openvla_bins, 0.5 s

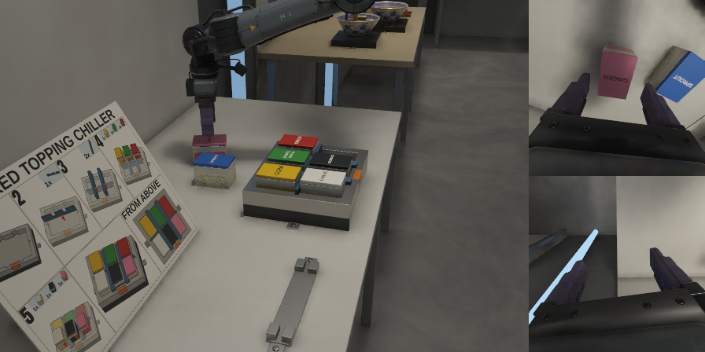R 34 -509 1601, 2 88 47, -14 47 -87, 94. L -138 -129 1305, 3 89 46, 5 46 -89, 78. Base. Camera 594, -2 -88 -47

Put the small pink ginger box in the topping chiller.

128 128 128 128 128 128 255 128 130 131 128 128 128 210 128 128 128
